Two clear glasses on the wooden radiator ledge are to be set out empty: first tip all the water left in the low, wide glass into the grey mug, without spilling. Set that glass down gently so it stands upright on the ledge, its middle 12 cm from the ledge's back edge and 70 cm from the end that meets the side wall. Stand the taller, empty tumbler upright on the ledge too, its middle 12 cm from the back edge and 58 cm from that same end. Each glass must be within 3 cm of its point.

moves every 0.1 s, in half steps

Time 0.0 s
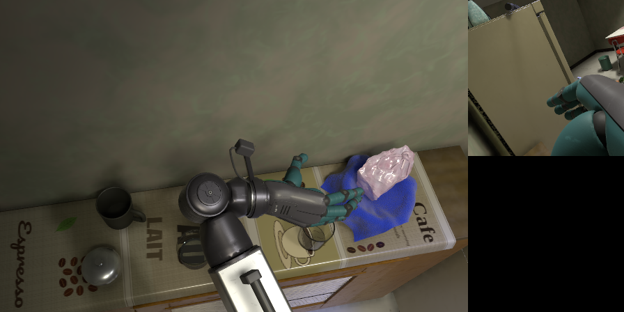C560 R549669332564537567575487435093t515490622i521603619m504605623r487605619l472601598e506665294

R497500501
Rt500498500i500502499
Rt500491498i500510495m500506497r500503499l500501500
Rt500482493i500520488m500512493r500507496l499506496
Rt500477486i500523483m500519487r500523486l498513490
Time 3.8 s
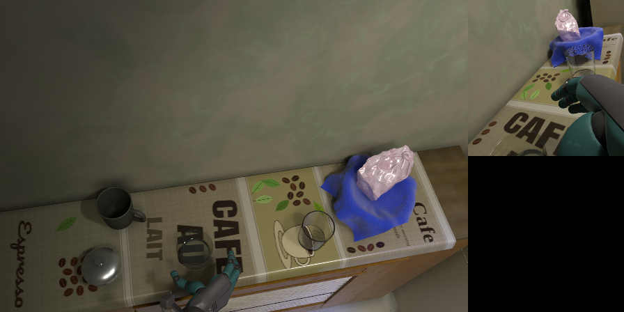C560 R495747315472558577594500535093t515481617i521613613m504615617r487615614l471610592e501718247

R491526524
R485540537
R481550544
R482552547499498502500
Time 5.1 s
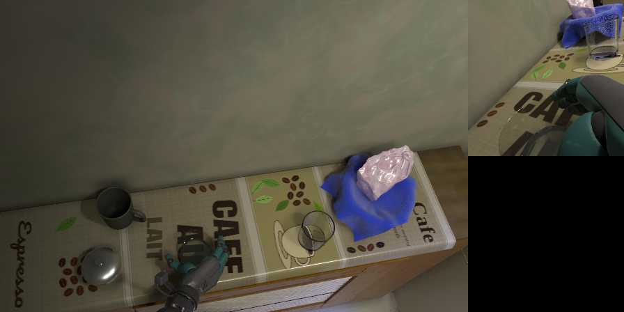C560 R489763330471557577594500535093t515482618i521611614m504613618r488613615l472609593e495733261

Rt500510505i500491505m500490505r500490505l500491506
Rt500509504i500490505m500489504r500489504l500491506
Rt500507502i500489504m500489502r500490502l500491505
Rt501493496i500490503m500490501r500491501l500493504
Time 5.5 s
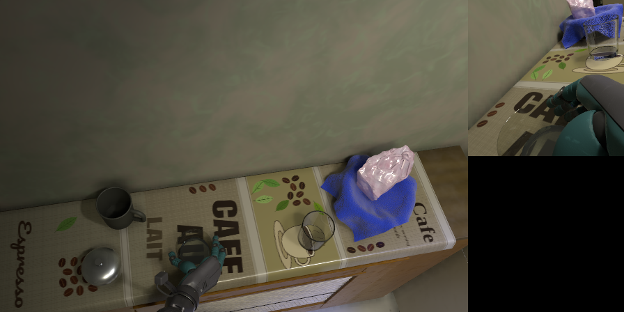C560 R489763330471557577594500535093t514491622i521600620m504600623r488600619l471598600e495733261

Ri500503499m500490500r500491500l501495503
Rm500490500r500490500
Rt500499500i500506498m500501500r500499500l501500500
Rt500512503i500496501m500500501r500502500l499500500
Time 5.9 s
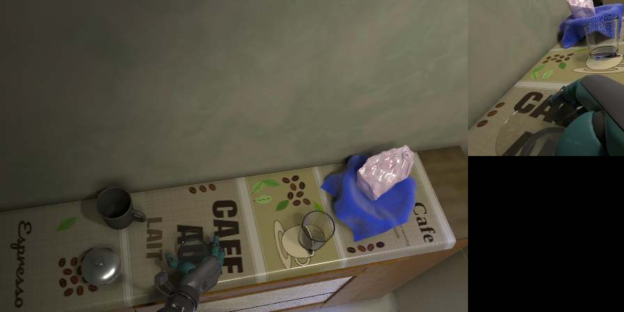C560 R489763330471557577594500535093t515484618i521604619m504593623r488593620l472595602e495733261

Rt500501501i500499501m500498500r500499500l500499500
Rt500501501i500497501r500496500l500497501
Rt500501501i500496501l500495502
Rt500507502i500492502m500496500r500496500l500501500
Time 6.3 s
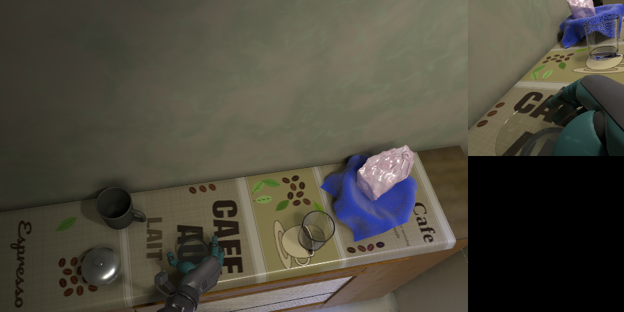C560 R489763330471557577594500535090t515489621i521599620m504590623r488590620l472591603e495733261

Rt500510502r500496500
Rt500509501i500497501m500497500l500501500
Ri500507498l500497501
Rt500515500i500499500m500491499l500494502
